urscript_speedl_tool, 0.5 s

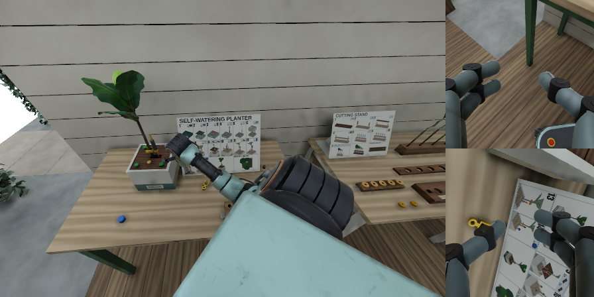R -189 601 522, -13 90 41, -37 -43 83, 31, tips 0 -24 146, 12 24 147, -12 23 147. L -349 646 -138, -60 63 49, 69 11 71, 42, tips 0 30 146, 12 -29 147, -12 -29 146. Base. Head -56 43. Camera 1601, 0 69 73, 100 0 0

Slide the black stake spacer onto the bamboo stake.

speedl(in_tool([-0.060, -0.140, 0.087, 0.14, -0.35, -0.60]), a=5) # right
rq_move(193) # right
set_thumb([0.000, 0.000, 0.000]) # right
set_index([0.000, 0.000, 0.000]) # right
set_middle([0.000, 0.000, 0.000]) # right
speedl(in_tool([0.000, 0.000, 0.000, 0.00, 0.00, 0.00]), a=5) # left
rq_move(170) # left
set_thumb([0.000, 0.000, 0.000]) # left
set_index([0.000, 0.000, 0.000]) # left
set_middle([0.000, 0.000, 0.000]) # left
set_base([0.000, 0.000, 0.000])
set_head([0.00, 0.00])
